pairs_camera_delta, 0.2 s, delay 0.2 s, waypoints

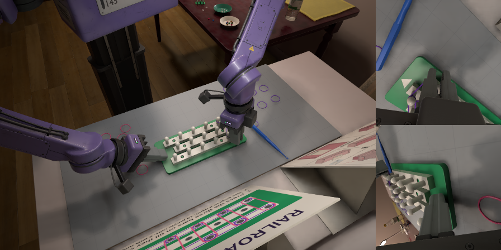R -74 84 669, 72 12 69, -55 69 46, 0. L 137 36 677, 12 67 73, -57 65 -51, 9. Base. Camera 612, -1 -61 -79

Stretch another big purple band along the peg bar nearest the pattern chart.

R: position x=+0 y=+6 z=+8 rotation rx=-0.1 ry=-0.8 rz=+0.5 grip=+1 | L: position x=+9 y=-40 z=-20 rotation rx=+0.6 ry=+0.5 rz=+0.1 grip=+1 | base forward=+0 left=+0 turn_left=+0.0
